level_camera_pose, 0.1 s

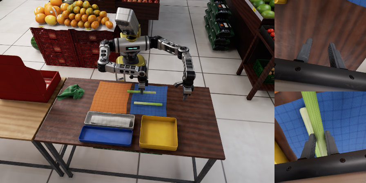R 38 1051 1009, 0 100 1, 9 -1 100, 23. L 348 1007 913, 0 100 0, 9 0 100, 39. Base. Camera 1159, 0 72 69, 100 0 0
R509763502500600501509499600023 L587752478500600500509500600039 B500500500

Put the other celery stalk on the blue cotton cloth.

R516768502501600500509500600000
